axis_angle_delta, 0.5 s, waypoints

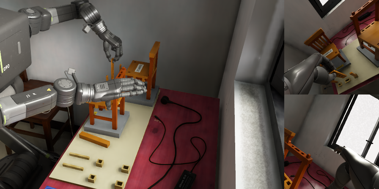R 594 -77 246, 49 48 -73, 72 24 65, 96, tips 15 -29 113, 21 122 113, 4 123 114, -13 123 111, -28 118 91. L 420 271 191, 1 -1 -100, -100 -3 -1, 3, tips 15 -37 124, 24 -55 125, 6 -55 125, -10 -42 57, -21 -41 52. Base. Camera 830 -885 841, -18 80 -57, 97 25 5

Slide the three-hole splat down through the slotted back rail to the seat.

right position: 0.0 0.0 0.0; rotation: 0.97 0.22 0.07 0.1; thumb: 0.0 0.0 -0.1; index: 0.0 0.0 0.0; middle: 0.0 0.0 0.0; ring: 0.0 0.0 0.0; little: 0.0 0.1 -0.1
left position: 1.2 -2.4 9.7; rotation: -0.90 0.20 -0.38 1.2; gripper: 0.0; thumb: 0.1 -0.8 -0.2; index: -0.1 0.3 0.0; middle: 0.0 0.4 -0.1; ring: 0.0 0.0 0.1; little: 0.1 0.0 0.1
base: 0.0 0.0 0.0
